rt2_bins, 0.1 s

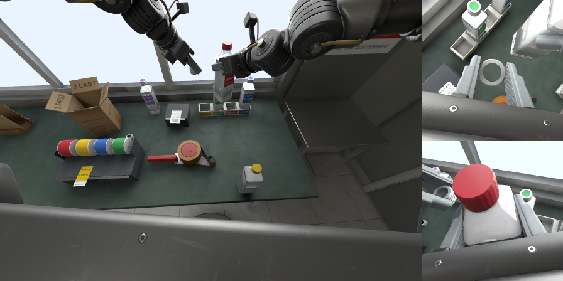R 614 -3 1161, 69 52 -50, 60 -80 0, 53. L 612 94 1150, 35 -45 -82, -80 -61 0, 33. Base. Camera 122 4 1425, 56 4 -83, 6 -100 0

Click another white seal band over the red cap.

0 128 128 128 128 128 128 154 124 124 149 128 128 118 255 128 128 128
